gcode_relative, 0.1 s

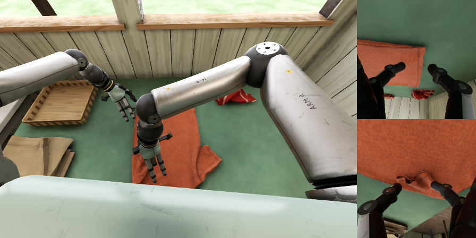R 297 154 71, -6 21 -98, -78 -62 -8, 53, tips 0 -36 145, 23 101 130, 0 34 146, -23 103 129. L 576 287 63, 7 -48 -87, 99 16 -1, 40, tips 0 30 145, 23 -101 131, 0 -28 147, -23 -102 130. Base. Head 5 57. Camera 125 8 651, 54 4 -84, 8 -100 0

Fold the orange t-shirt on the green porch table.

T1 G91 G1 X0.0 Y4.1 Z-2.7 A-1.0 B0.2 C1.3 S44.3
T1 M100 (thumb) 0.0 0.4 -1.0
T1 M100 (middle) 0.0 -1.2 -1.0
T1 M100 (ring) 0.0 -1.0 1.1
T2 G91 G1 X-1.6 Y-0.9 Z-2.7 A0.0 B0.0 C0.0 S39.4
